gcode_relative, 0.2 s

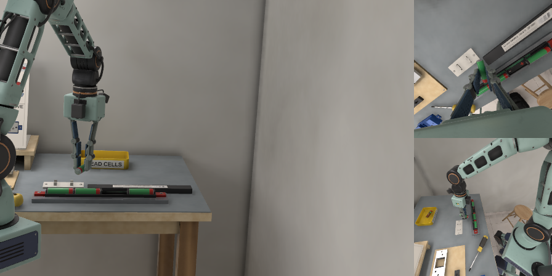R 443 108 83, -1 0 -100, 35 -94 -1, 17. Base. Camera -875 -1145 566, 82 53 -22, 56 -83 6

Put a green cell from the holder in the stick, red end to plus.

G91 G1 X1.5 Y-20.9 Z0.5 A0.1 B0.0 C20.7 S0.0
